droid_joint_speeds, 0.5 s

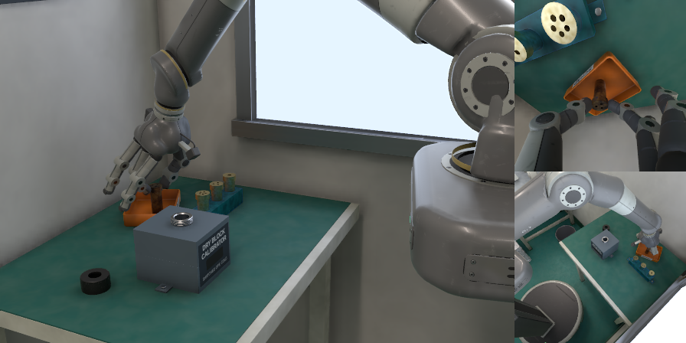R joints 34 56 2 79 -11 28 -95, 689 -407 925, 30 -19 -93, 54 84 0, 24, tips 0 -25 175, 30 94 176, 0 22 178, -30 95 176. Torso joints 862. Camera 185 715 1377, 23 -91 -33, -97 -24 -2

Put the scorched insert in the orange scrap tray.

[0.00, 0.00, 0.00, 0.00, 0.00, 0.00, 0.00, 0.72, 0.000, -0.028, 0.003, 0.000, 0.031, -0.016, 0.000, 0.031, 0.005, 0.000, 0.033, -0.018, 0.000]
